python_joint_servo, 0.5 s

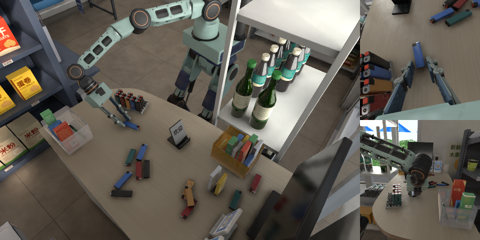R joints 18 84 43 34 -6 87 -114, 649 96 26, -26 62 -74, 93 37 -1, 34. Torso joints 384. Base. Camera 923 775 866, -43 -47 -77, -74 67 0
arm.servo_j([0.313, 1.461, 0.750, 0.601, -0.098, 1.511, -1.988])
arm.gripper.move(0.034)
torso.move(0.384)
base.move(0.000, 0.000, 0.000)

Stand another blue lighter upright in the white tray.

arm.servo_j([0.219, 1.097, 0.599, 1.091, -0.264, 1.145, -1.718])
